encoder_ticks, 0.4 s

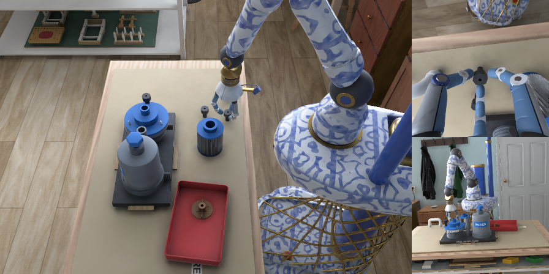R joints 15 33 0 128 1 19 -83, 401 -96 857, 0 0 -100, 39 92 0, 31, tips 0 -23 146, 21 12 146, -21 12 146. Torso joints 581. Base. Camera 268 817 1874, 14 -60 -78, -97 -23 0
2223,2426,2043,3504,2056,2259,1098,31,0,-23,146,21,12,146,-21,12,146,581,0,0,2048

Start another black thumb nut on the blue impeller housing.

2222,2427,2043,3504,2056,2259,1099,10,0,-18,147,15,9,147,-15,9,146,581,0,0,2048
